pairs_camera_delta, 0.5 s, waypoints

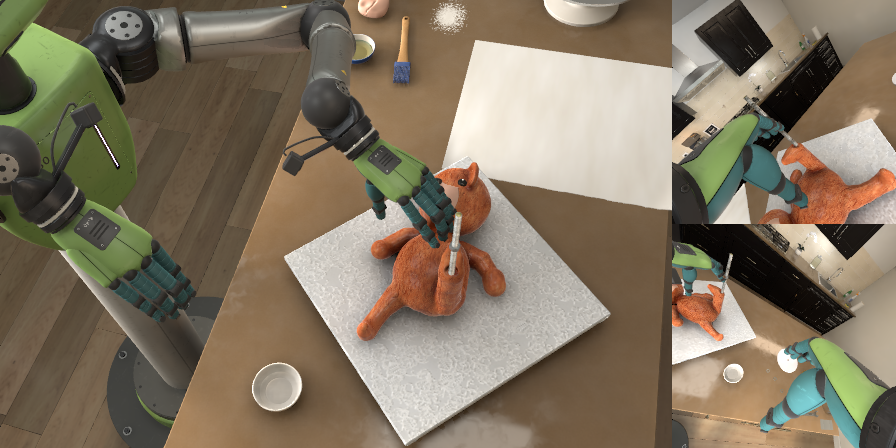R -234 64 883, 8 53 84, 88 37 -31, 96, tips 15 -12 123, 21 106 124, 4 106 125, -13 107 122, -28 104 102. L 109 2 1081, 33 68 65, -66 -33 67, 96, tips 15 12 123, 21 -105 125, 4 -106 125, -12 -107 121, -28 -104 102. Camera 1183, -8 -53 -84

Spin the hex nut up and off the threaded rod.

R: position x=+0 y=+1 z=+0 | L: position x=-8 y=+24 z=-15 rotation rx=+0.1 ry=-0.1 rz=+0.2 thumb thumb_x=+0 thumb_y=+0 thumb_z=+0 index index_x=+0 index_y=-1 index_z=-1 middle middle_x=+0 middle_y=+0 middle_z=+0 ring ring_x=+0 ring_y=+0 ring_z=+0 little little_x=+0 little_y=+0 little_z=+0
